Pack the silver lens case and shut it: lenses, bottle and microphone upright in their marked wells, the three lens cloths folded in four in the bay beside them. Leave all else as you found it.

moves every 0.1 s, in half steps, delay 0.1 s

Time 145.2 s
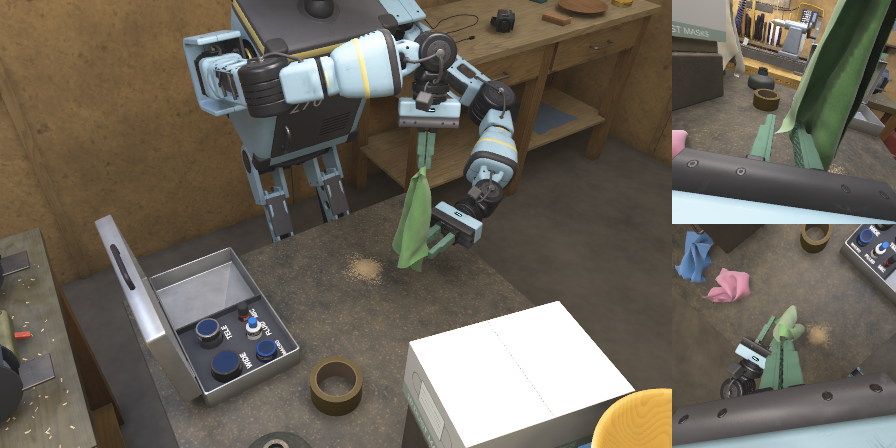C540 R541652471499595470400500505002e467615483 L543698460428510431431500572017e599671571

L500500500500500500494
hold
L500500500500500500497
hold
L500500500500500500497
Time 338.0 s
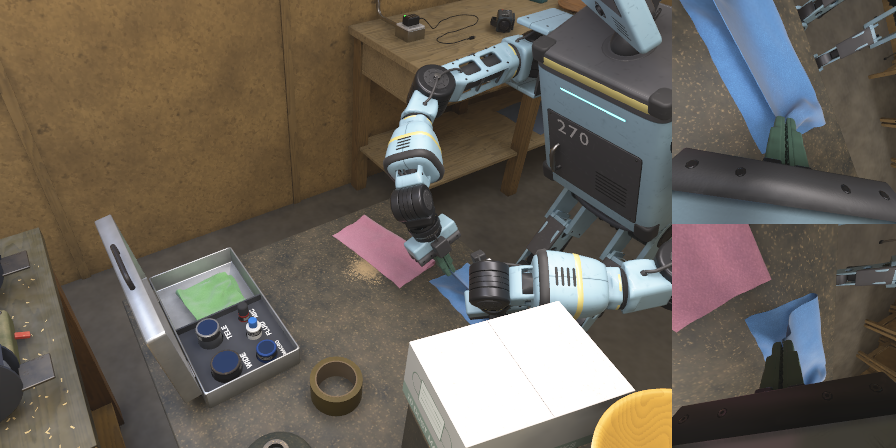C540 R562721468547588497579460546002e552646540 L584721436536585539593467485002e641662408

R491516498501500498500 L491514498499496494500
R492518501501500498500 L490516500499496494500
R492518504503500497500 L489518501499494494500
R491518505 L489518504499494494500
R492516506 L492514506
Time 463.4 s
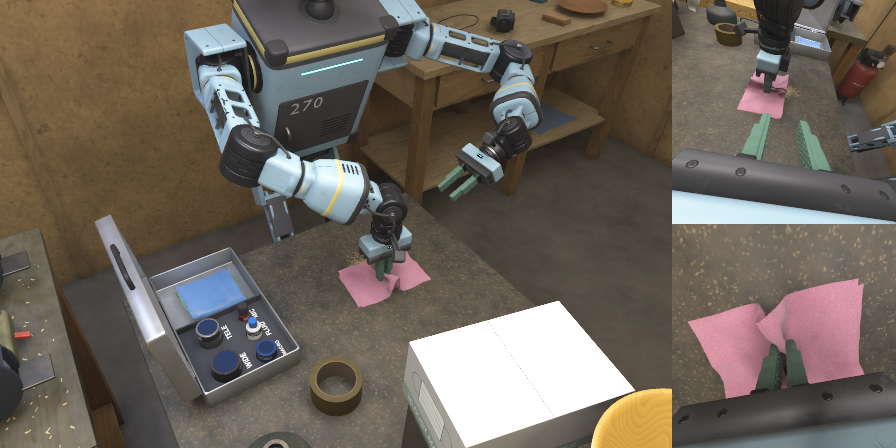C540 R525733475500600499411500454010e455646473 L562698511423547456450500586034e618659611

hold
hold
R497508500
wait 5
R497506500
hold
hold
R499506502499500502527
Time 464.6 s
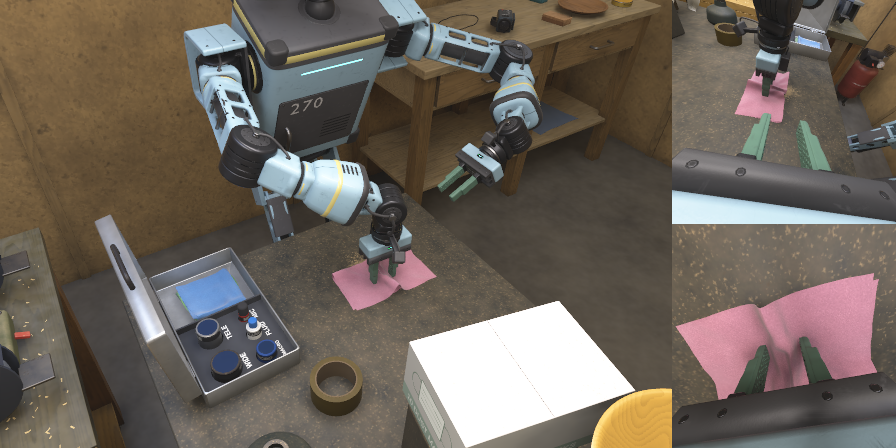C540 R525733474500600500411500454040e455647473 L562698511423547456450500586034e618659611

hold
hold
hold
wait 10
R500498500500500500500
R498496499
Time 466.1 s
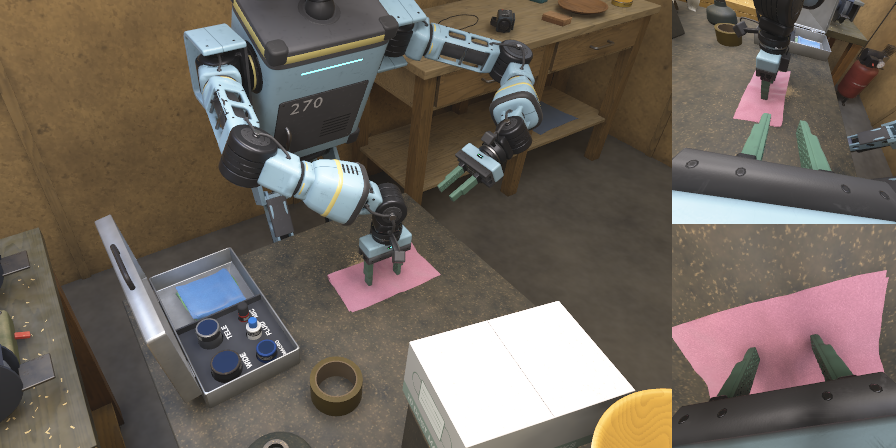C540 R525733475500600499411500454066e455647473 L562698511423547456450500586034e618659611

R500492500
R500490503
R500492503
hold
hold
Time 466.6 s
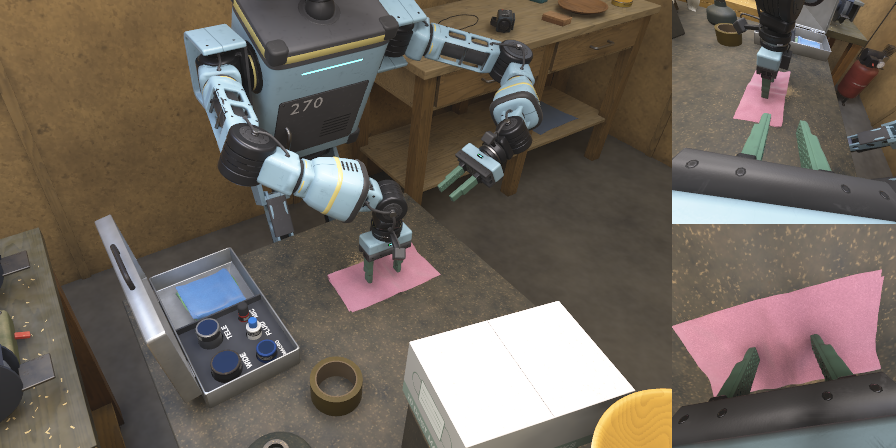C540 R525731475500600499411500454067e455645473 L562698511423547456450500586034e618659611

hold
R502500501500500500493
R503496503
R505496504499500502493
R503498503499500502493
R500502500500500500493
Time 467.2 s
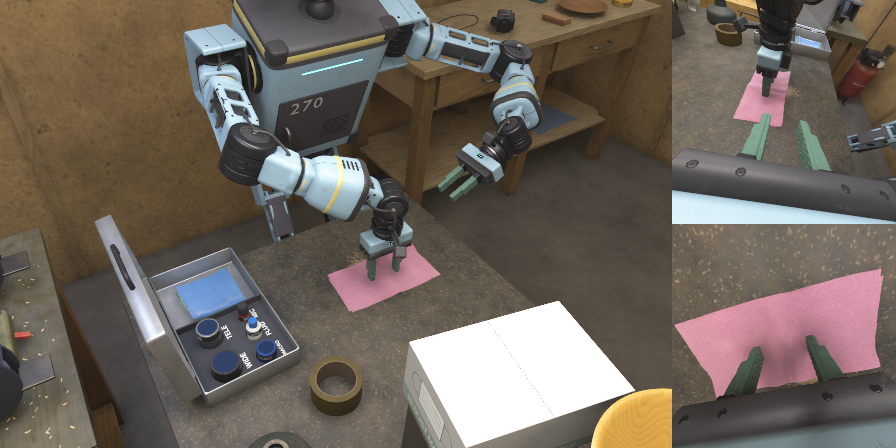C540 R526730475500600499411500454056e455645473 L562698511423547456450500586034e618659611

R500504500500500500493
R500506500500500500493
R500506500500500500493
R500508500500500500496
R500508500
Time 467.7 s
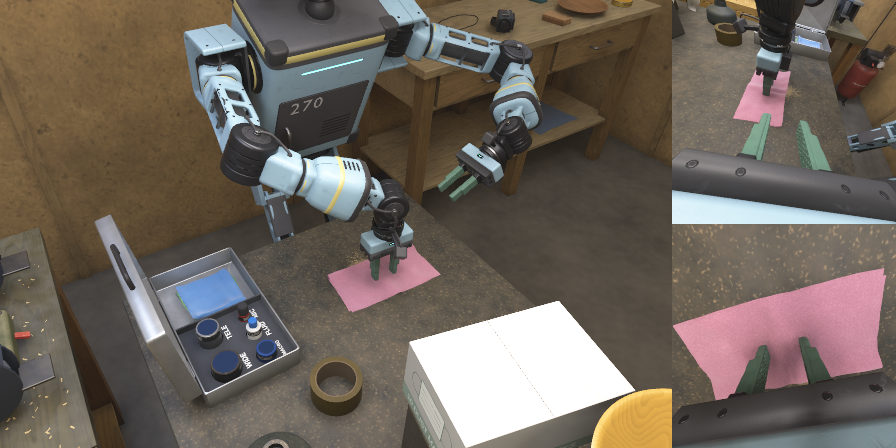C540 R526731475500600499411499454039e456646473 L562698511423547456450500586034e618659611

R500506500
R500506500
R500506500
R500506500
R500500500
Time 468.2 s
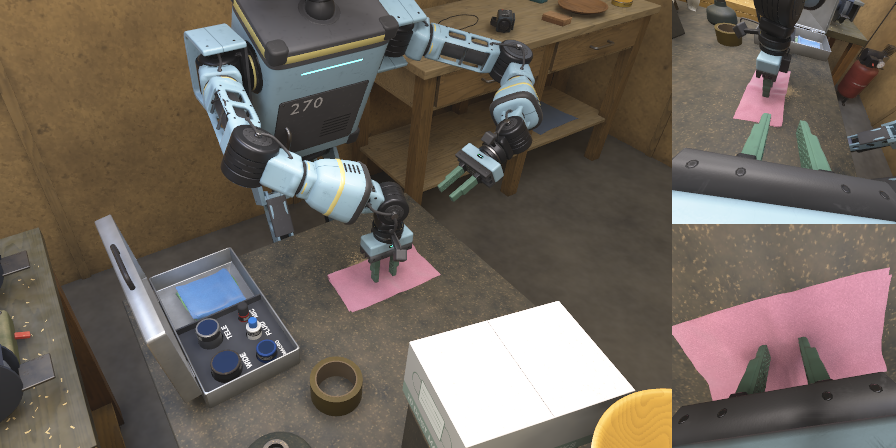C540 R526732475500600499411499454038e456647473 L562698511423547456450500586034e618659611

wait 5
R500502500
R500504500
R500506500
R500508500
hold
hold
R500506500502500501493
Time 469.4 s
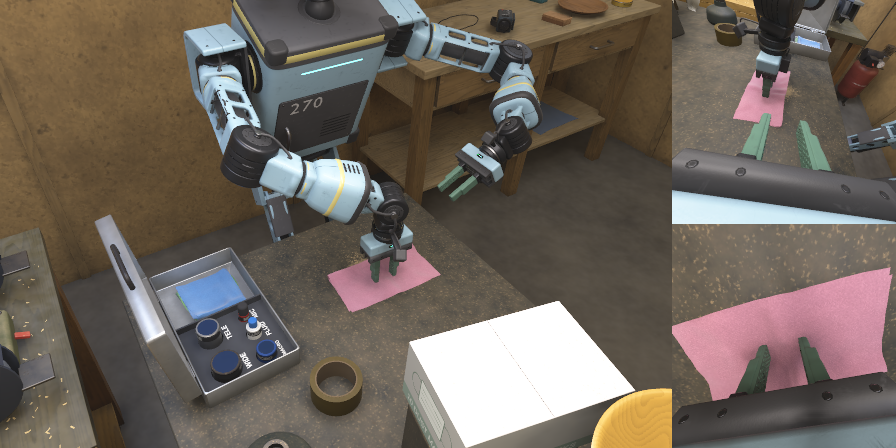C540 R526733475500600499411500454037e456647473 L562698511423547456450500586034e618659611

hold
R498506499499500502493
hold
R497506500500500500493
hold
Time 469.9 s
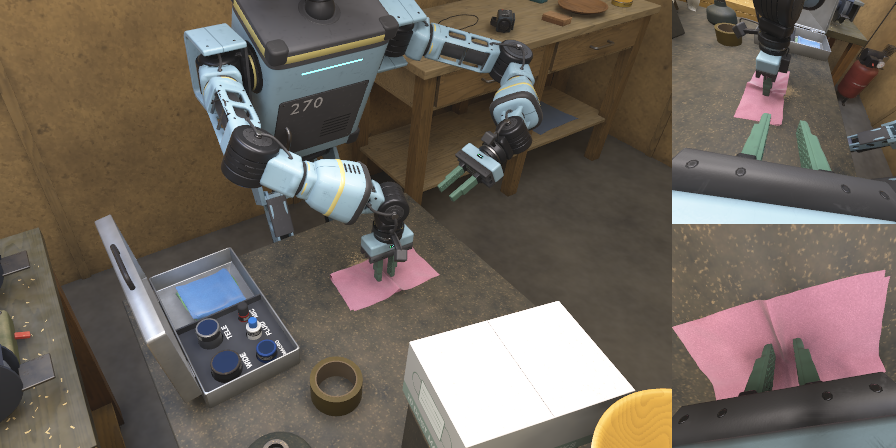C540 R526733475500600499411500454018e456647473 L562698511423547456450500586034e618659611

R498508499499500502493
hold
R497506500502500501496
R496506499502500501500
R496506499499500502497
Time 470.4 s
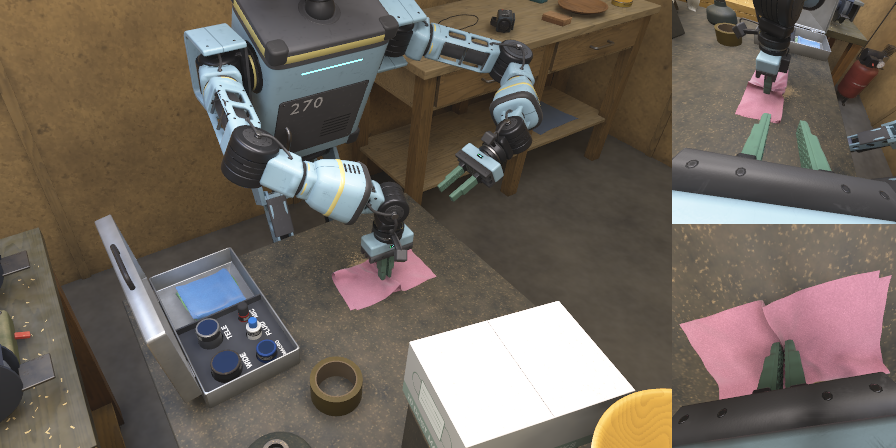C540 R526733476500600500411500454005e456647473 L562698511423547456450500586034e618659611

hold
R498508499
hold
hold
R497506500502500501504
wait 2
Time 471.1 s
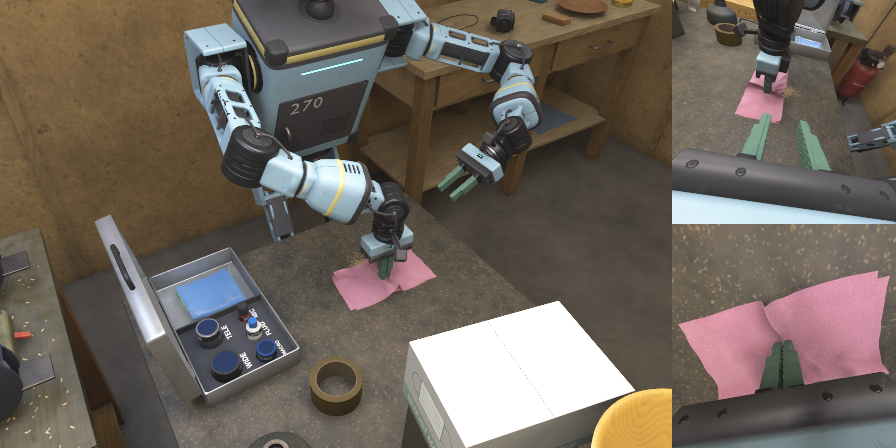C540 R526733475500600499411500454002e456647473 L562698511423547456450500586034e618659611

R498508499
hold
hold
hold
R497506500
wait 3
R498506499500500500540
hold
hold
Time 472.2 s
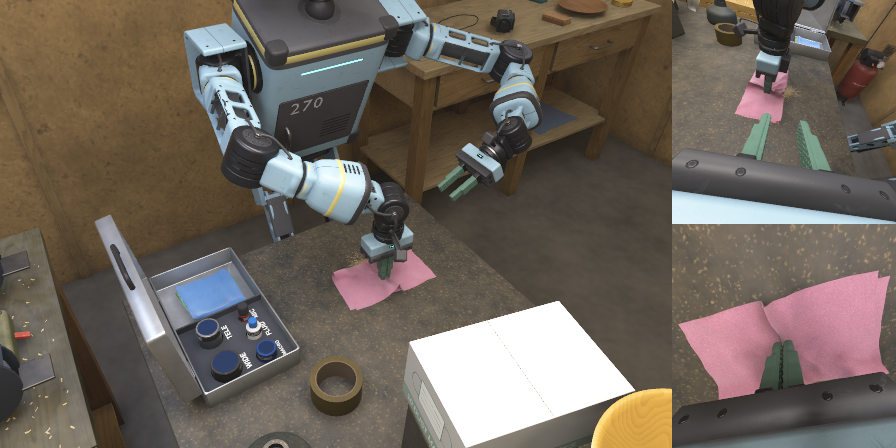C540 R526733475500600499411500454004e456647473 L562698511423547456450500586034e618659611

hold
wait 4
R500504503
hold
hold
hold
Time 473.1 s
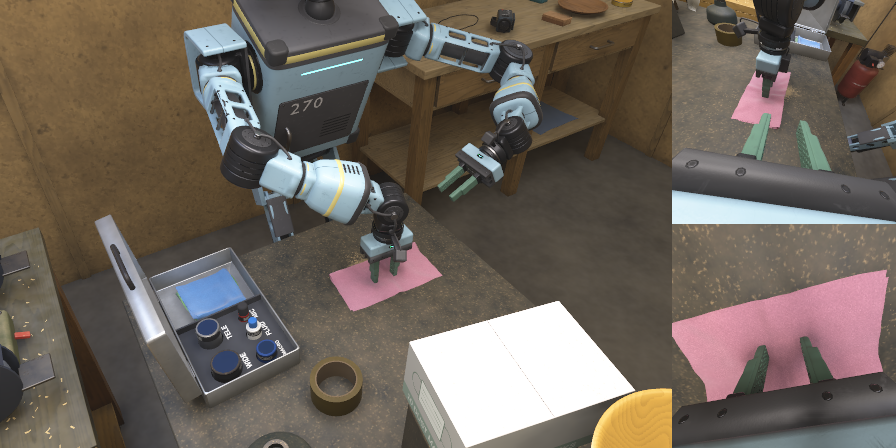C540 R526732475500600499411500454041e456647473 L562698511423547456450500586034e618659611

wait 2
R500496500
R499490502
R499484504
R495480509
R489480520
R484486526
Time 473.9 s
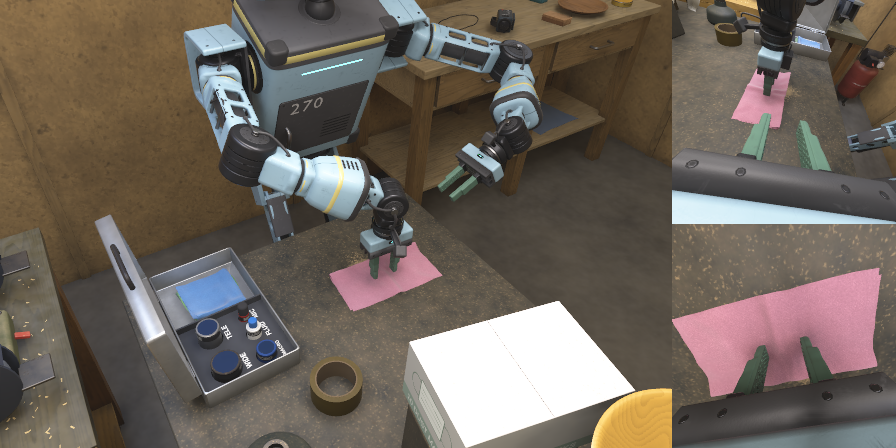C540 R526729476500600499411500454042e455645473 L562698511423547456450500586034e618659611

R484494529
R487500525
R491502514
R496500505
hold
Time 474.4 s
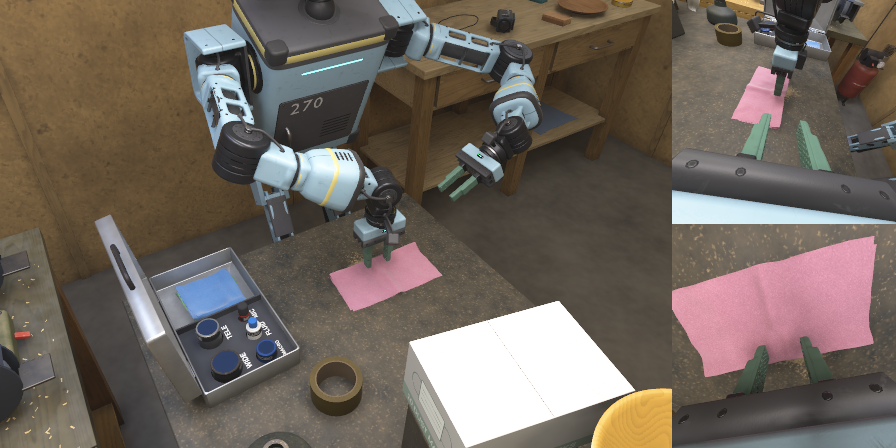C540 R522728483500600499411500454042e452644472 L562698511423547456450500586034e618659611

hold
R500502500500500500508
R502502504
R501502508
R501504511
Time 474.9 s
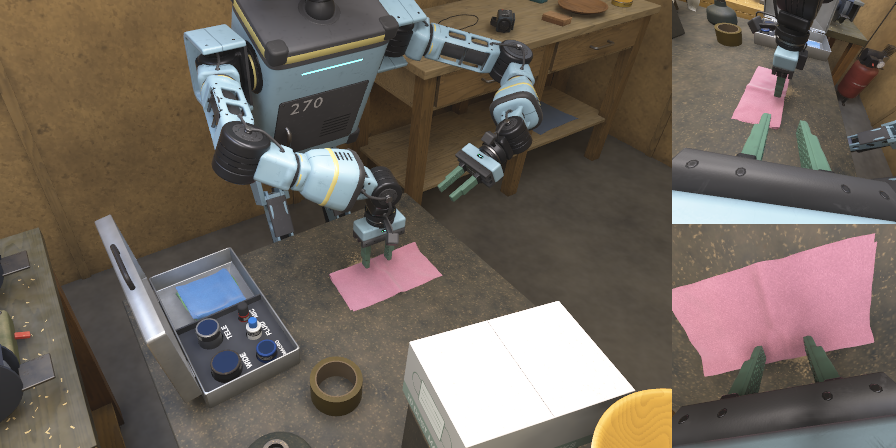C540 R522728483500600499411500454050e452644472 L562698511423547456450500586034e618659611

R501506511
R502508507
R502508501
R500510500
R500510500e506498502
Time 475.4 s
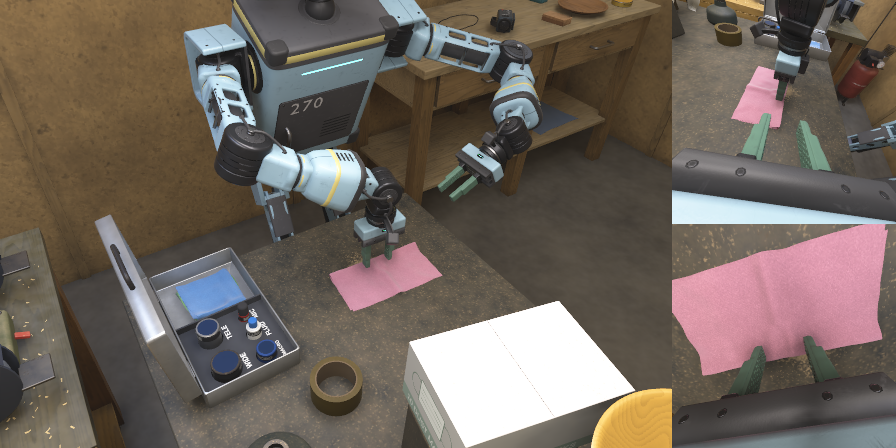C540 R523730485500600499411500454050e453645472 L562698511423547456450500586034e618659611

R500508500
R500506500
R500508500
R500506500
R500506500
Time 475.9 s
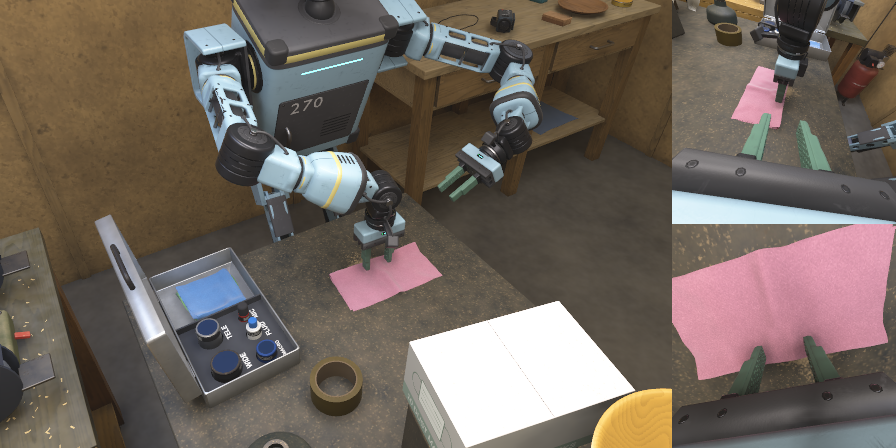C540 R523732485500600499411500454050e454645472 L562698511423547456450499586034e618659611

R500506500
R500506500
R500506500
R500500500
hold
hold
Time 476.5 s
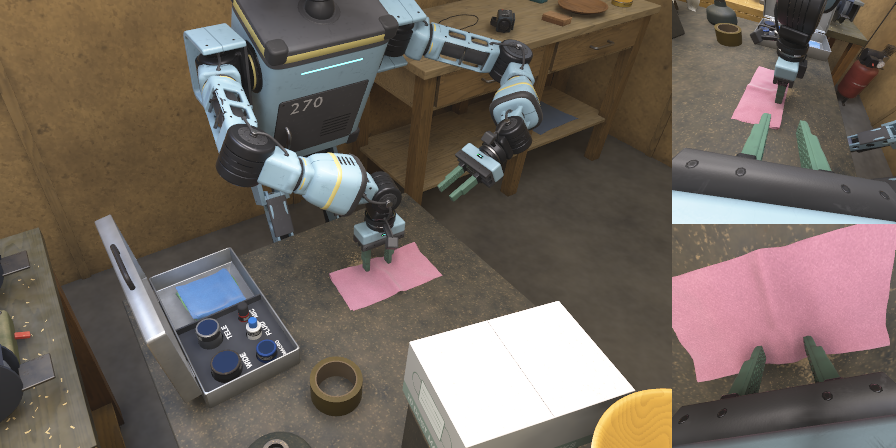C540 R523732485500600499411500454050e454646473 L562698511423547456450500586034e618659611

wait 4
R500502500
R500504500
R500508500
hold
hold
R498508499499500502493
hold
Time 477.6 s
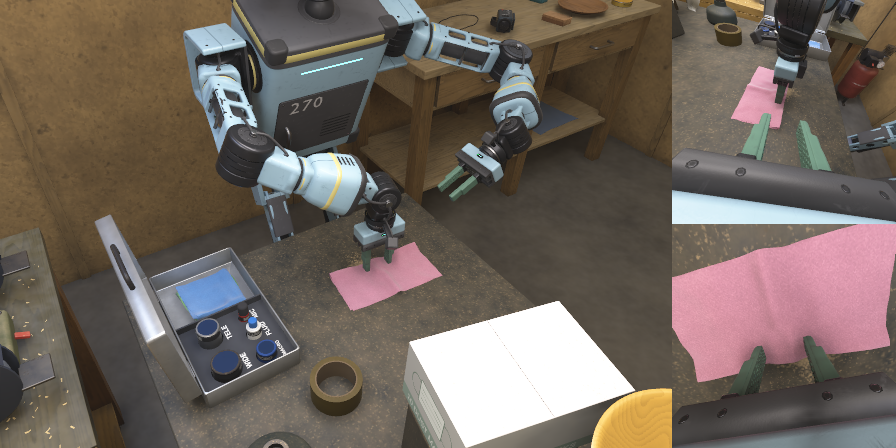C540 R523733485501600499411500454050e454646473 L562698511423547456450500586034e618659611

R498506499499500502493
R498506499502500501493
hold
R497506500499500502493
hold
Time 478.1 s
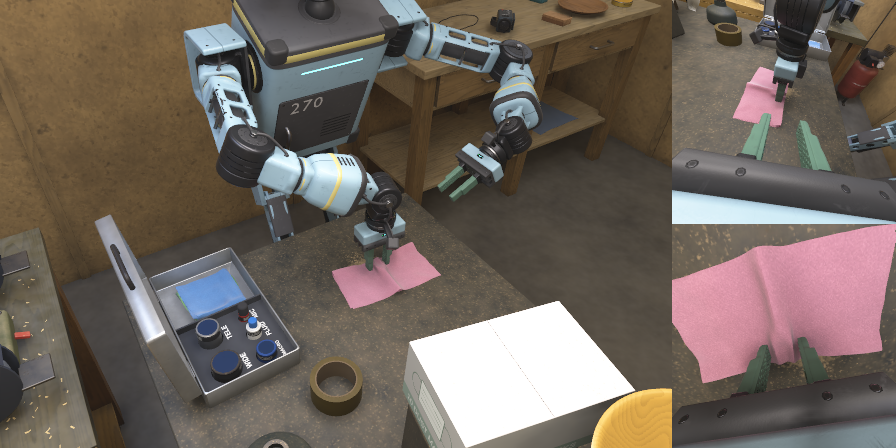C540 R523733485500600500411500454036e454646473 L562698511423547456450500586034e618659611

R497506500499500502493
hold
R497508500502500501493
hold
R498506499500500500494
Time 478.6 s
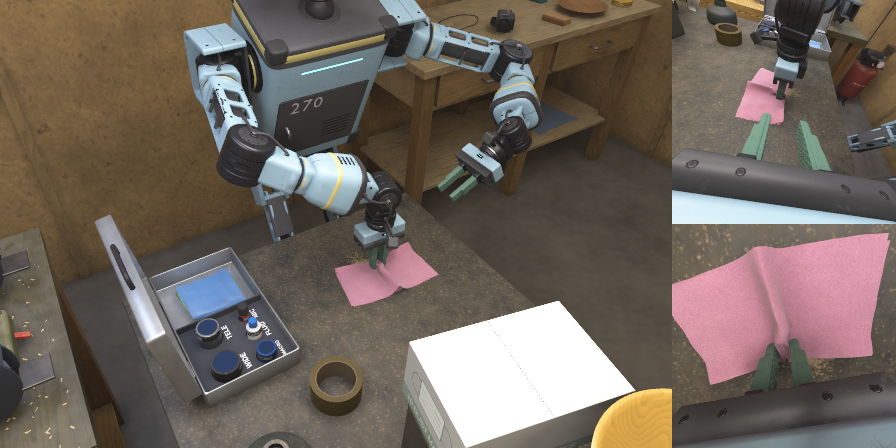C540 R523733485500600499411500454016e454646473 L562698511423547456450500586034e618659611

hold
R497506500499500502497
hold
R497508500502500501497
hold
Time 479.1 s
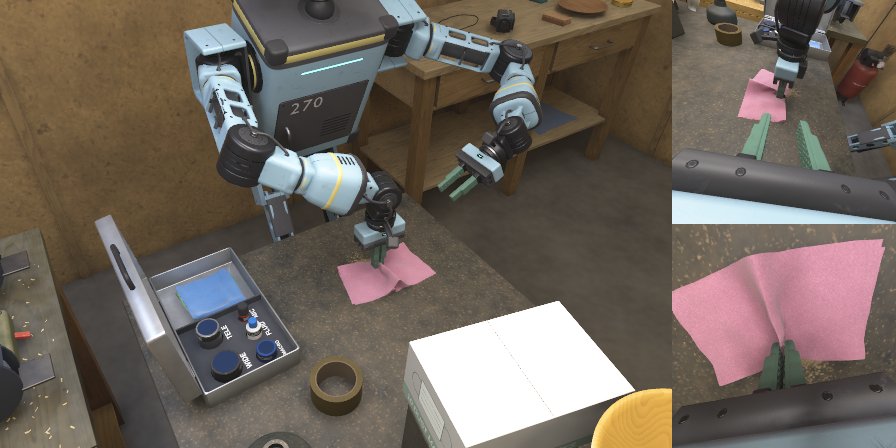C540 R523733485500600499411500454004e454646473 L562698511423547456450500586034e618659611

R497506500
hold
hold
R497508500499500502504
hold
hold
R498506499
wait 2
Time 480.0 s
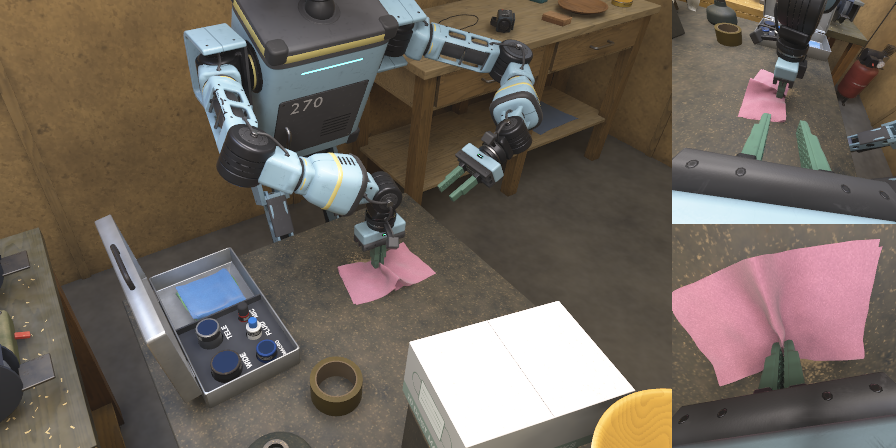C540 R523733485500600499411500453003e454646473 L562698511423547456450500586034e618659611

hold
R497508500
hold
hold
R497506500
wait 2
R498496499
R498494499
R500494500
hold
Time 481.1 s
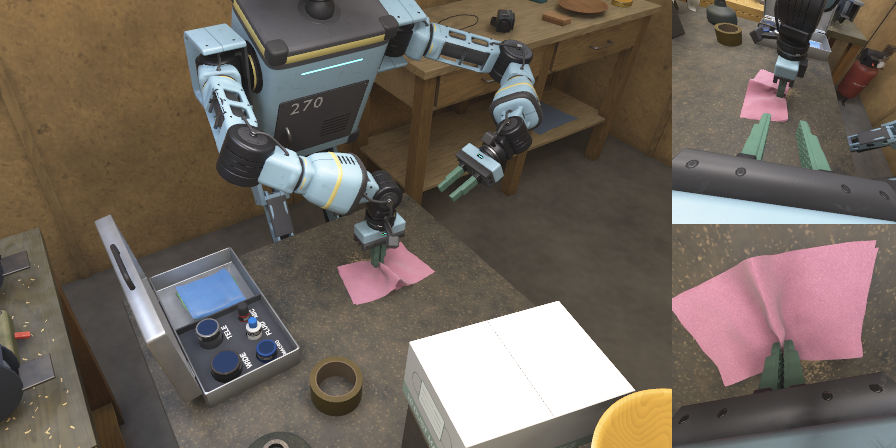C540 R523732485500600499411499454003e454646473 L562698511423547456450499587034e618659611

R500500500
hold
R500500500500500500540
R500498500501500498540
R502494501501500498540
R502490501500500500528
